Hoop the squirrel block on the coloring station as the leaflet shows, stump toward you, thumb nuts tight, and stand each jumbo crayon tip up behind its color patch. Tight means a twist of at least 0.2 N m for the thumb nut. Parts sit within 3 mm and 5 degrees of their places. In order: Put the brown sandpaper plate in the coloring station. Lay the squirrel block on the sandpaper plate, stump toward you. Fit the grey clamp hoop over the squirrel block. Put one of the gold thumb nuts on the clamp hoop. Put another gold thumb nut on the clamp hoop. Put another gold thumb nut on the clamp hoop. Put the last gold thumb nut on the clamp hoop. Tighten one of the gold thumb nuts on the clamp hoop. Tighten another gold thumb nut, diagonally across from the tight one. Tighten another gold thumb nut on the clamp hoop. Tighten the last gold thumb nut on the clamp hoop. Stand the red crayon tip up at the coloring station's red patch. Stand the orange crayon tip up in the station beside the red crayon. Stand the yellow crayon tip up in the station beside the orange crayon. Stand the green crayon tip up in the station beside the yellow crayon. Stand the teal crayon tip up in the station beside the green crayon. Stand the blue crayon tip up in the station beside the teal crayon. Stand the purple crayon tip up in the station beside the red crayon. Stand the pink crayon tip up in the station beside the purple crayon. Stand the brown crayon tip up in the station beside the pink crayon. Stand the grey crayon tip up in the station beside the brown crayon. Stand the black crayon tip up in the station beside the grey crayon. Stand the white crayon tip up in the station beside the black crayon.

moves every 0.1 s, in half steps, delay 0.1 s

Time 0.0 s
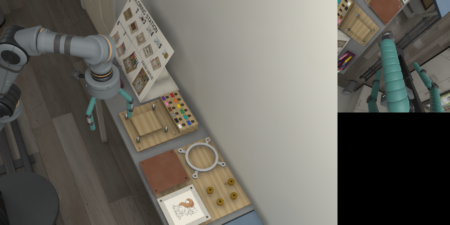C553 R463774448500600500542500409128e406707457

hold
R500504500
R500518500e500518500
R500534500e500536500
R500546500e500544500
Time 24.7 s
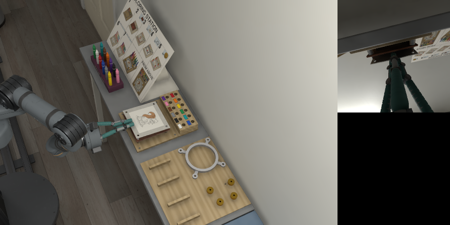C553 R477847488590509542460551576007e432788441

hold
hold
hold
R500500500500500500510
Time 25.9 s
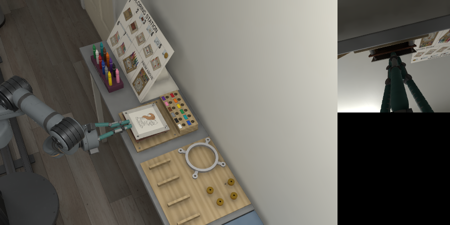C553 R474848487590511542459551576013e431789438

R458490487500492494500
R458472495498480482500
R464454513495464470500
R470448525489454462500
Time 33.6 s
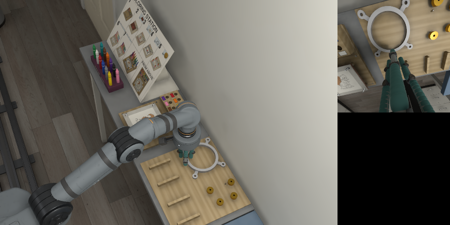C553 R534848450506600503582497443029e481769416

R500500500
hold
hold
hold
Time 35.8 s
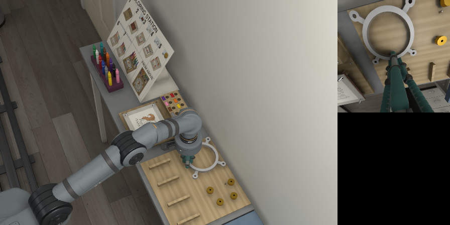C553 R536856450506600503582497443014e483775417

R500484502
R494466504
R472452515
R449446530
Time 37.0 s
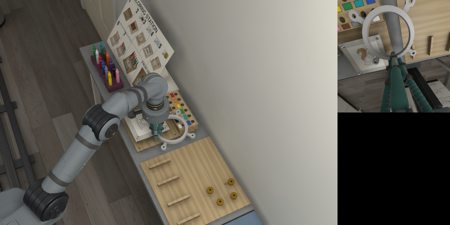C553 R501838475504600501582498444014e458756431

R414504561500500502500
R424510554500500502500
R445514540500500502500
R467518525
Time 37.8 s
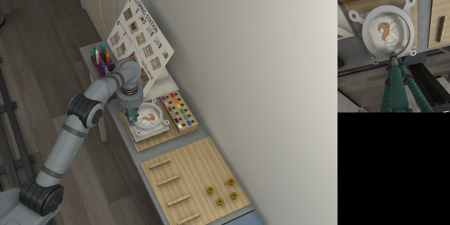C553 R480841490501600500582499443014e449758440

hold
hold
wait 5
R498508498
R496516496502502500500
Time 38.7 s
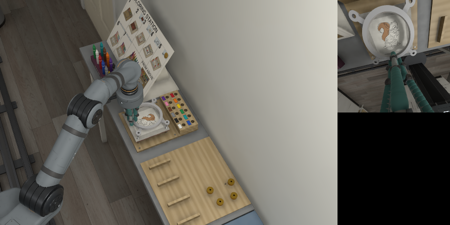C553 R480841490501600500582499443014e449758440

hold
R500502498
hold
hold
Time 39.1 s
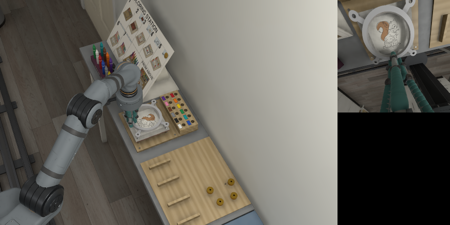C553 R480843489501600501582500443014e449757439

hold
R500504500
R500508500
R500510500
R500510500
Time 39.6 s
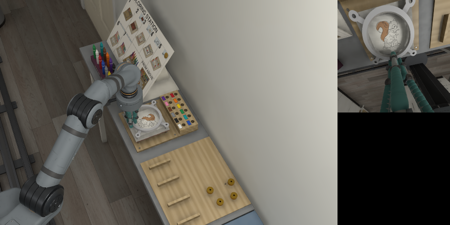C553 R480845489501600501582500443014e449758439

R500510500
R500508500
R500508500
R502510500
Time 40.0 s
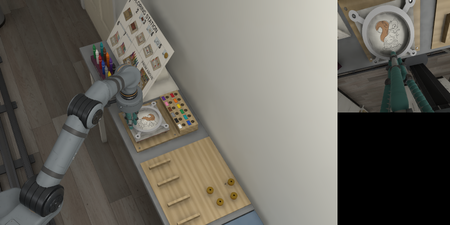C553 R480847489501600501582500443014e449758440

R502510500
R500508500
hold
R498502500500498500500
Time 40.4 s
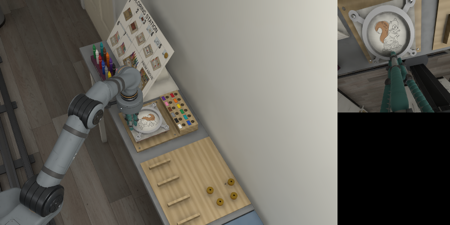C553 R480849489502600501582499443014e449759440

hold
R500502500500500500500
R500502500500500500512
hold
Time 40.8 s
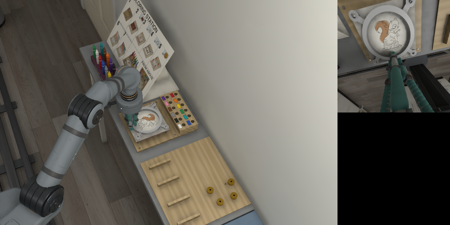C553 R480849489501600501582499443014e449759440

hold
hold
R502496500
R502482500
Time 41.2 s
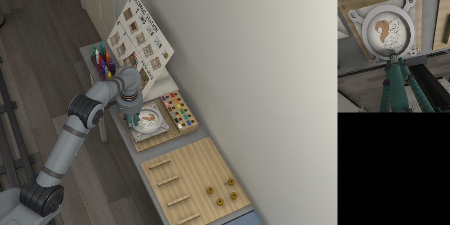C553 R480849489501600501582499443026e449759440

R504468496500500500517
R523462479500500498500
R545464459502502494500
R564478440504502492500
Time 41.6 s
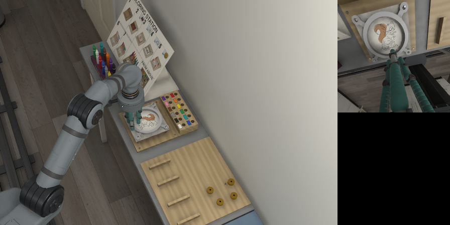C553 R483842486503600501582498443033e449756438

R574490432504502490500
R578498429504502490500
R578502429504502488500
R578504427506502486500
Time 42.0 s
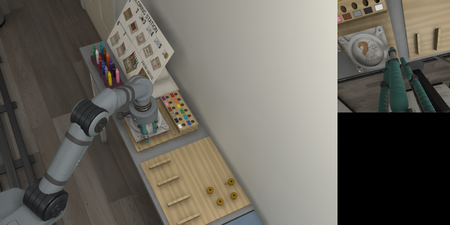C553 R499840471511599505581494442043e455748427

R578504427506502486500
R580504427506502486500
R580504427505502484500
R578504429505502484500
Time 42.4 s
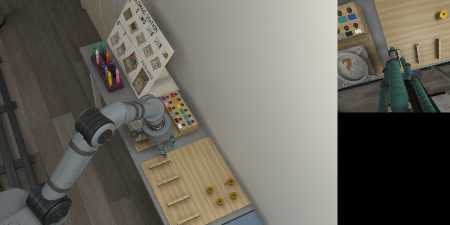C553 R518841453523597509579487440043e462743412

R578504427507502484500
R580506429508502486500
R580506427506502486500
R580508429506502488500
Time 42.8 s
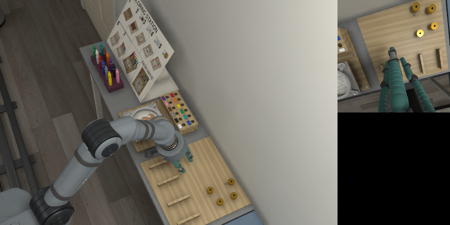C553 R535843438534593514576481438043e468742402

R578508429506502488500
R574512436504502490500
R568516442504502492500
R551518462
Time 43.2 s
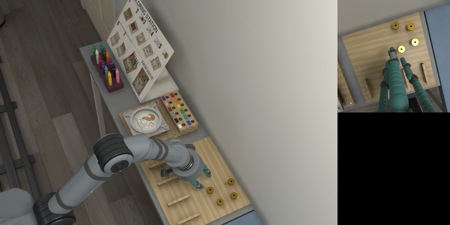C553 R550845425540590516574478437043e475744394

R533516477502500496500
R516508491
R504502498
hold
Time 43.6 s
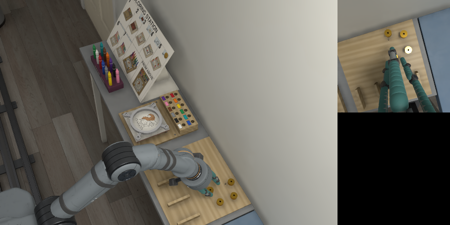C553 R556847420542589517574477436043e480748390

hold
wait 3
R504508500
R508518502
R510524502
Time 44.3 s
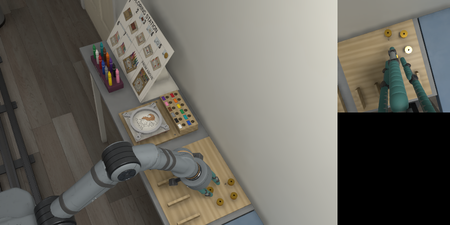C553 R556849420542589517574477436043e481749390

R510522504
R508520504
R508516504
R506510502
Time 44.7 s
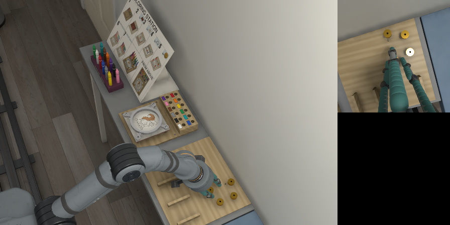C553 R558853421542589517574477436043e483752391

hold
hold
hold
R500500500500502500481
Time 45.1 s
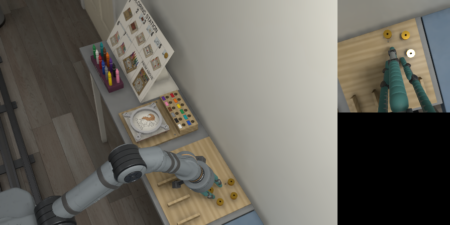C553 R559854421542589517574477436043e484753391

hold
hold
hold
hold
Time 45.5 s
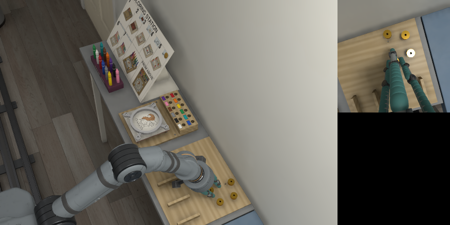C553 R559854421542589516573477436032e484753392

hold
R498492500
R498478500
R492466512500498500500
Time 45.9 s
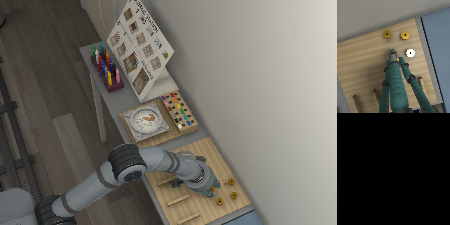C553 R559854421542589516573477436032e484752391

R481464533
R468468557500498500500
R456474577500496500500
R451478588498494500500
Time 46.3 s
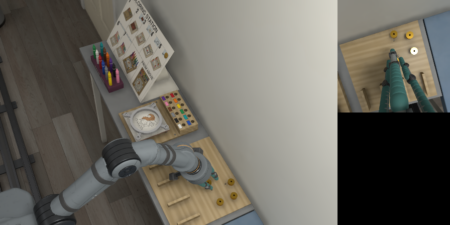C553 R555847428542589517574478437032e479748394

R447484590498494500500
R447486592500494500500
R449486592500494500500
R447488592500494500500e460502557
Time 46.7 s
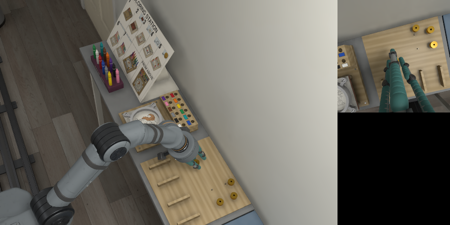C553 R544843447541589519577477440032e471747406

R447488592500494500500e460504557
R447488592500494500500
R449488592500492500500
R449490590502492500500
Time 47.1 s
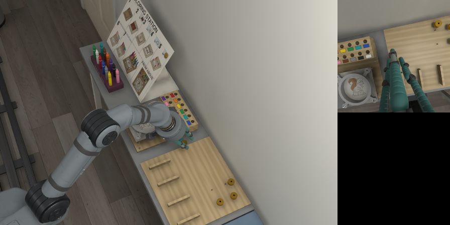C553 R533840467540589520579477444032e463748418

R447490590502492498500
R447490592502492498500
R447492592500494500500
R449494592500494500500
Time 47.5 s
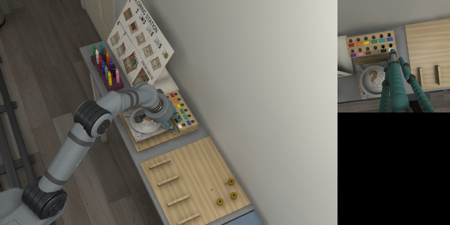C553 R521838487539589523582477448032e456751429

R447496594500494498500
R449500590502494498500
R453504584502494498500
R462510567
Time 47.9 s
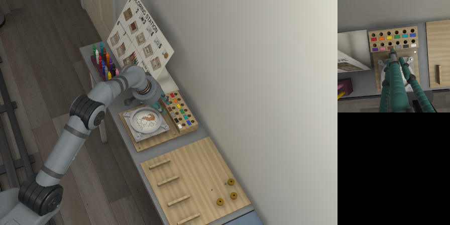C553 R510837507538589524584477452032e450760441

R473516547502498500500
R487512526502498500500
R496504510
hold
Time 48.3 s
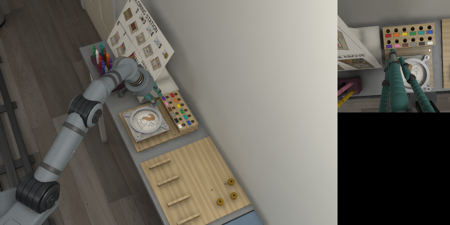C553 R504840518538589525585477453032e446770448

hold
R500500500
hold
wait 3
R500502500498500500500
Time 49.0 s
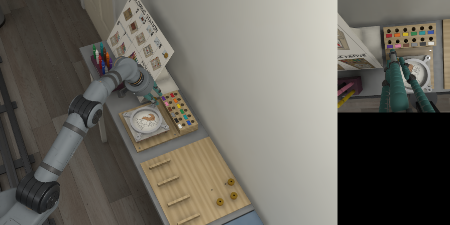C553 R504840518538589526586477454032e447770448

R500506500
R500508500498500500500
R498508498498500500500
R498508498
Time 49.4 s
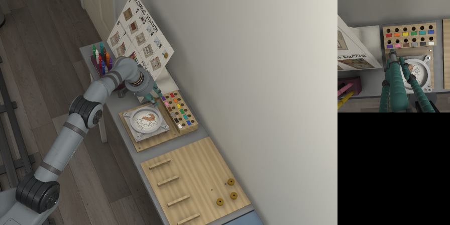C553 R504841518538589525586477454032e447772449

R500508500
R500508500
R500508500
hold
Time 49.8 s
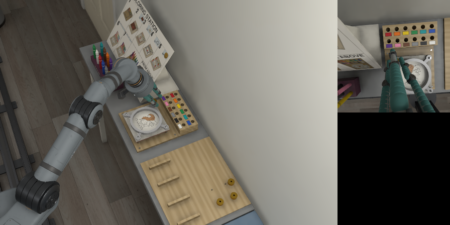C553 R504843518538589524586476454032e447772449

R500502500
hold
hold
R500502500498500500510
hold
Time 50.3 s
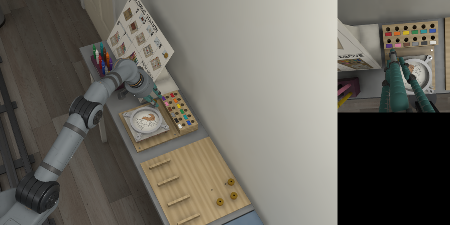C553 R504843518538589524586476454032e447772449

hold
hold
hold
hold
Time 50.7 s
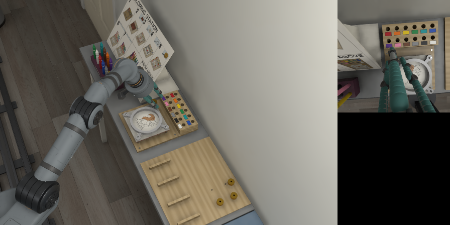C553 R504844518538589524586476454042e447773449

R500490498
R496474496
R501462480500502500500
R513460456
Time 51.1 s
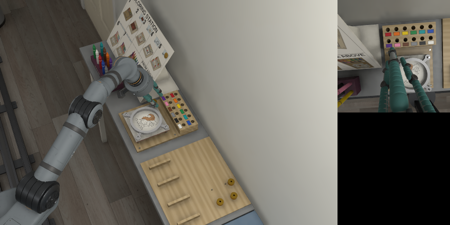C553 R503840517538589524586476454042e446772449

R532468429500504500500
R543482413500506500500
R549494406500508502500
R551502406500508502500
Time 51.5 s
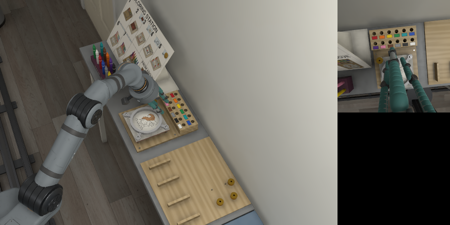C553 R512834499539589523583476450042e450754436

R553506406500508502500
R553506406498508502500
R553506406498508500500
R551506406500508500500
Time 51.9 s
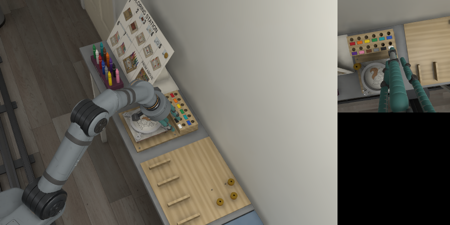C553 R523835479540589520580476446042e456747424

R551508406500508502500
R553508408500508502500
R553508408500508500500
R551508406500508500500
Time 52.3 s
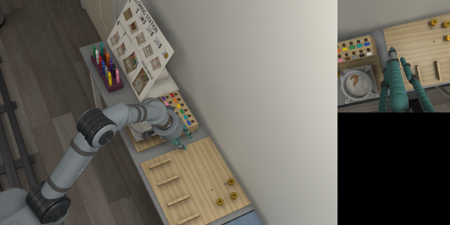C553 R534837458541589519577477441042e463744412

R551508406500508500500
R553510406500508500500
R553510408500508500500
R551510408500508500500
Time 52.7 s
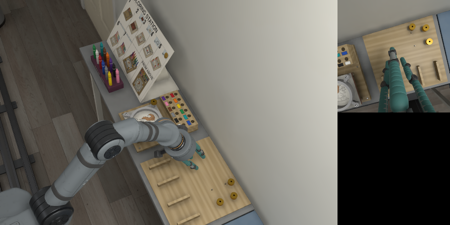C553 R544839440542589517574477437042e468743404

R551512408500508500500
R553514408500508500500
R553518412500506500500
R549524420500506500500
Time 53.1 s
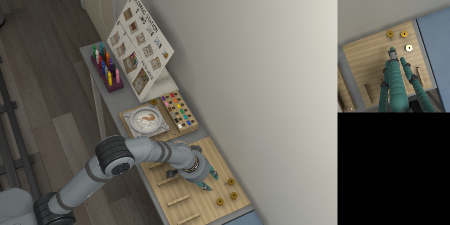C553 R555842420543589514570477433042e476744392

R544524437
R533522461500504500500
R519516481
hold
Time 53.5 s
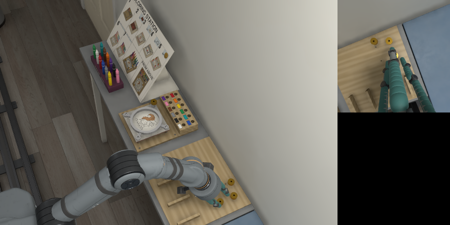C553 R564847409543589513568477430042e484749385

R500502498
hold
R500500500
hold
hold
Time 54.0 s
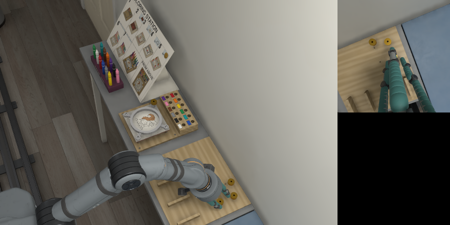C553 R564847408543589513568477430042e484750384

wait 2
R504510502
R508518506
R510524506
R510524504
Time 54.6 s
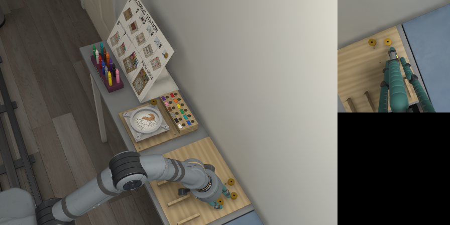C553 R565849409543589513568477430042e486751385

R510520504
R508516504502498498500
R504510502
R502504498500500500500
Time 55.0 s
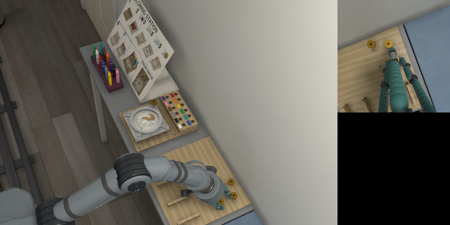C553 R567854410544589513568477431042e488755385

R500500500
hold
R500500500500500500482
hold
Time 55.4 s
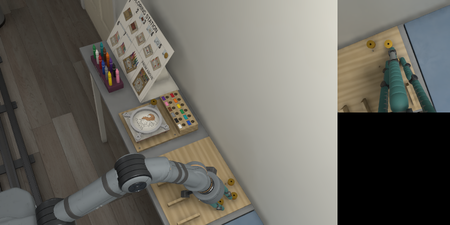C553 R567854409544589513568477431042e488755385

R500500500
hold
hold
hold
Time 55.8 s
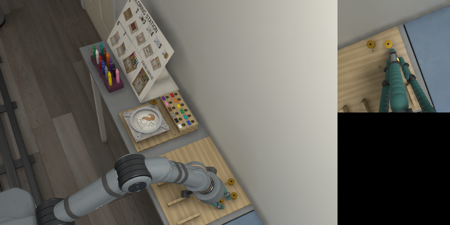C553 R567854409544589513568477431032e488755385

R500498500500500500492
R500484502
R496468504
R479460521
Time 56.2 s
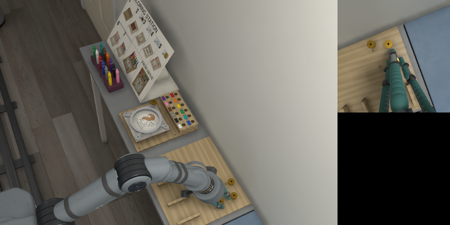C553 R567852410544589513568477431031e487754385

R459460541
R440464562
R428470572
R422478577500502500504
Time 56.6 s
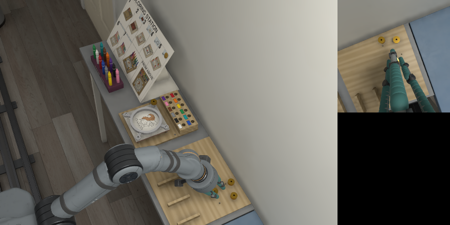C553 R559845418544589514568477431030e480747390

R420482579
R422486579
R422486579498502502500
R420488579
